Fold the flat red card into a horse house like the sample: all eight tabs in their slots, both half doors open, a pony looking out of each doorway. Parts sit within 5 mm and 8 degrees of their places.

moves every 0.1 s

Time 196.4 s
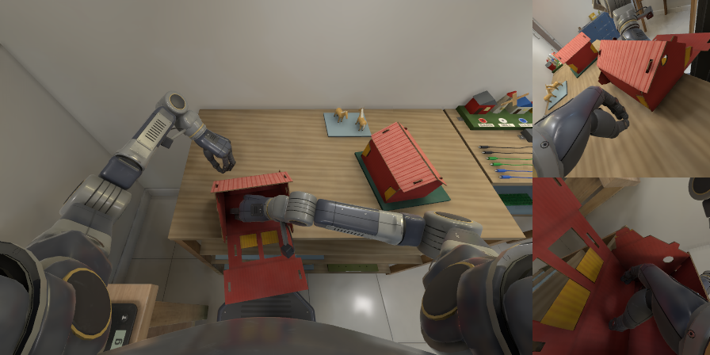C558 R490660317494591541400495496080t508500624i520595625m506595625r490541564l479539559e594607283 L463645351502599485403506524001t517460624i521448624m507440625r490460566l478461559e414598297 E500558

L501503496500492501500
L502505491500484502500
L502506488499482502500
L503506488499482502500
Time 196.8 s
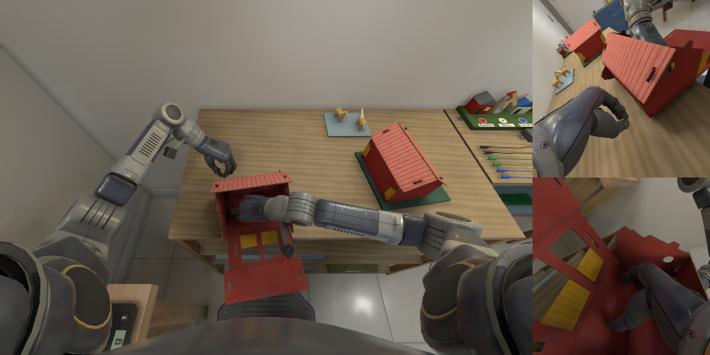C558 R490660317494591541400495496080t508500624i520595625m506595625r490541564l479539559e594607283 L465647346503599485400503502001t517460624i521448624m507440625r490460566l478461559e411604290 E500558

L504506489499482503500e493515475
L503506489499483503500e494513476
L503505488500488502500
L503504489500494501500
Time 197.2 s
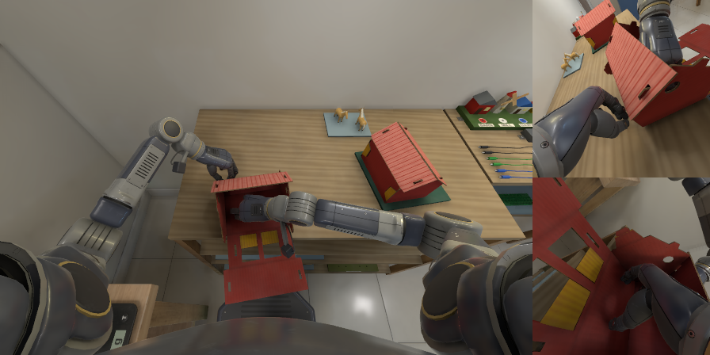C558 R490660317494591541400495496080t508500624i520595625m506595625r490541564l479539559e594607283 L467649341502599485402499481001t517460624i521448624m507440625r490460566l478461559e409610279 E500558

L502503492
L501502494500499500500
L500501495
L501501494i499504499
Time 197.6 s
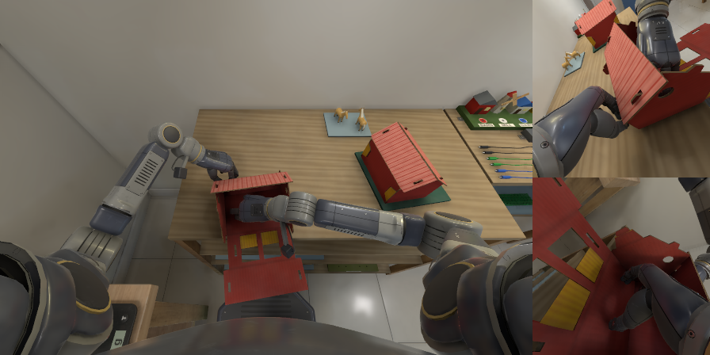C558 R490660316494591541400495496080t508500624i520595625m506595625r490541564l479539559e594607282 L467649339502599486402499478001t516460624i521448623m507440625r490460566l478461559e409613275 E500558

Li499506498
Li500508497
Li500509496
L500501497i500510496
L498501502498504499500i500510495
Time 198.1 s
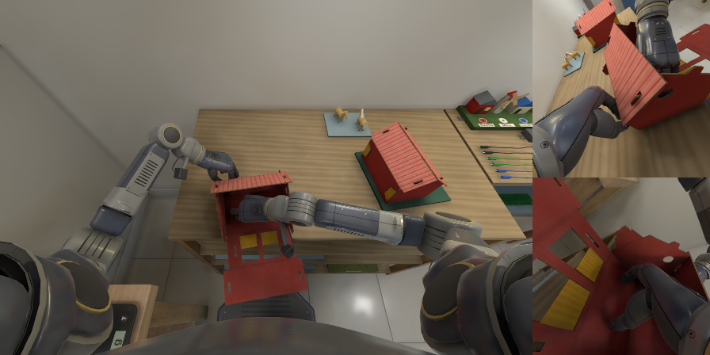C558 R490660316494591541400495496080t508500624i520595625m506595625r490541564l479539559e593607282 L467649338503599486402500479001t516461624i521450623m507440625r490460566l478461559e409613275 E500558

L496501509499506499500i500510494
L495500514500509499500i500507496
L495498516500513498500i499501499
L495497515500515498500i499498501
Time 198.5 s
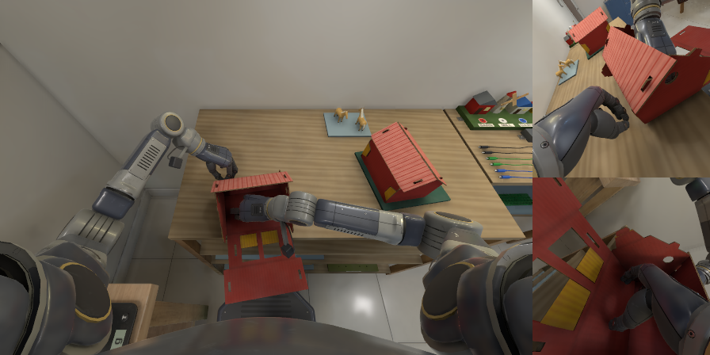C558 R490660317494591541400495496080t508500624i519595625m506595625r490541564l479539559e594607283 L465649344502599485400502495001t515461625i521451622m507440625r490460566l478461559e410608283 E500558

L495496513500516497500
L496496511500516497500
L496496510501516498500
L496495510501516498500i500501500
